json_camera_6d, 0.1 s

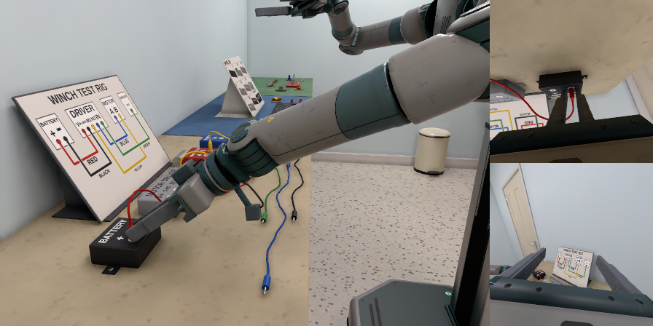R 78 -479 1162, -87 23 -45, -46 -3 89, 128. L -187 116 674, -79 54 30, -14 33 -93, 20. Camera 1187, 0 -95 -32
{"right": {"position": [0.078, -0.479, 1.162], "rotation": [-0.190, -0.973, -0.134, -0.464, -0.032, 0.885], "gripper": 0.128}, "left": {"position": [-0.187, 0.116, 0.674], "rotation": [0.602, 0.777, 0.186, -0.135, 0.329, -0.935], "gripper": 0.020}}

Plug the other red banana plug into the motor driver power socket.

{"right": {"position": [0.079, -0.479, 1.162], "rotation": [-0.189, -0.973, -0.134, -0.464, -0.032, 0.885], "gripper": 0.128}, "left": {"position": [-0.170, 0.099, 0.666], "rotation": [0.601, 0.777, 0.186, -0.135, 0.329, -0.935], "gripper": 0.020}}
